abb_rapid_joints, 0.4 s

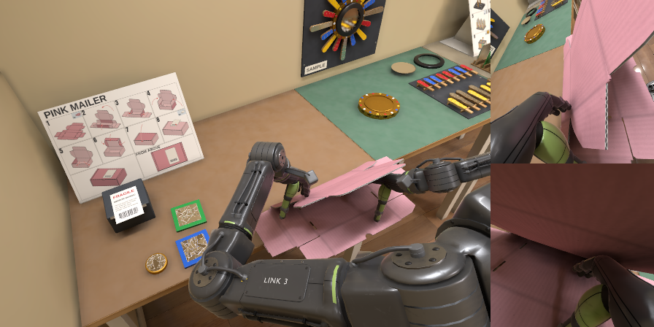R joints 42 46 -84 121 5 -55 100, 396 -57 19, 5 44 -90, 100 1 7, 96, tips 15 -12 123, 21 106 124, 4 104 126, -12 109 121, -28 104 102. L joints 50 41 -57 98 74 -74 -16, 449 137 72, -17 12 -98, -43 89 18, 96, tips 15 13 123, 18 -103 125, 4 -107 126, -12 -107 122, -28 -105 102. Torso joints 426. Base. Camera -31 450 786, 67 -25 -70, -42 -91 -8
T_ROB_R: MoveAbsJ [41.9,46.0,-83.8,121.2,5.2,-54.5,99.7], vmax, fine, tool0;
T_ROB_R: g_MoveTo 96.0;
T_ROB_R: Set_thumb [14.7,-11.9,123.1];
T_ROB_R: Set_index [21.0,105.7,124.2];
T_ROB_R: Set_middle [3.9,104.2,126.2];
T_ROB_R: Set_ring [-12.0,108.9,120.9];
T_ROB_R: Set_little [-28.1,104.4,102.2];
T_ROB_L: MoveAbsJ [49.6,40.9,-56.8,98.4,74.0,-73.6,-16.2], vmax, fine, tool0;
T_ROB_L: g_MoveTo 96.0;
T_ROB_L: Set_thumb [15.1,12.5,122.8];
T_ROB_L: Set_index [18.3,-102.7,124.8];
T_ROB_L: Set_middle [4.0,-106.7,125.6];
T_ROB_L: Set_ring [-12.5,-106.5,121.9];
T_ROB_L: Set_little [-28.4,-104.6,102.1];
Set_torso [426.3];
Set_base [0.0,0.0,0.0];

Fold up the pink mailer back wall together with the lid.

T_ROB_R: MoveAbsJ [42.4,45.8,-84.3,119.4,8.6,-53.1,98.9], vmax, fine, tool0;
T_ROB_R: Set_thumb [14.6,-11.9,123.1];
T_ROB_R: Set_index [21.1,105.6,124.2];
T_ROB_R: Set_middle [5.4,109.6,124.0];
T_ROB_R: Set_ring [-16.6,89.8,125.4];
T_ROB_L: MoveAbsJ [51.0,39.1,-56.4,92.7,77.8,-76.4,-17.2], vmax, fine, tool0;
T_ROB_L: g_MoveTo 86.2;
T_ROB_L: Set_thumb [15.1,12.7,123.3];
T_ROB_L: Set_index [24.9,-91.1,127.3];
T_ROB_L: Set_middle [4.1,-106.7,125.6];
T_ROB_L: Set_ring [-12.5,-106.7,121.8];
T_ROB_L: Set_little [-28.4,-104.7,102.2];
Set_base [0.0,0.1,0.0];
